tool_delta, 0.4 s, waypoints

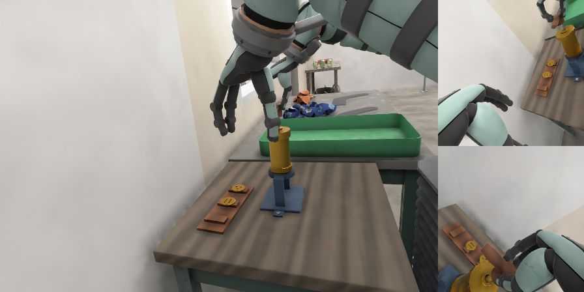R 119 135 666, 0 100 0, -92 0 39, 15, tips 13 24 104, 20 50 105, 1 53 105. L 26 99 360, 0 100 0, 62 0 -78, 71, tips 13 2 104, 17 -81 105, 3 -81 105. Camera 391, -4 31 95, 99 14 0

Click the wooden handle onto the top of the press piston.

R500500500500500500499t500499500i500501500m500501500 L500500500t500500500i500499500m500500500
